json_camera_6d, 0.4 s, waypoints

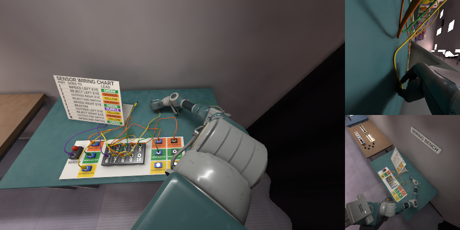R -150 -73 899, -47 -15 87, -83 42 -38, 2, tips 13 34 124, 16 57 126, 7 44 67, -10 40 59, -21 40 54. Base. Head -53 55. Camera 706, 0 -57 -82
{"arm": {"position": [-0.150, -0.073, 0.899], "rotation": [0.307, 0.894, 0.326, -0.826, 0.421, -0.376], "gripper": 0.002, "thumb": [0.013, 0.034, 0.124], "index": [0.016, 0.057, 0.126], "middle": [0.007, 0.044, 0.067], "ring": [-0.010, 0.040, 0.059], "little": [-0.021, 0.040, 0.054]}, "base": [0.000, 0.000, 0.000], "head": [-0.919, 0.957]}

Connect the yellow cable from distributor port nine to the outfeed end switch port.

{"arm": {"position": [-0.151, -0.108, 0.850], "rotation": [0.356, 0.875, 0.328, -0.732, 0.480, -0.483], "gripper": 0.000, "thumb": [0.016, 0.049, 0.119], "index": [0.019, 0.041, 0.120], "middle": [0.007, 0.045, 0.063], "ring": [-0.010, 0.042, 0.056], "little": [-0.021, 0.041, 0.051]}, "base": [0.000, 0.000, 0.000], "head": [-0.919, 0.955]}
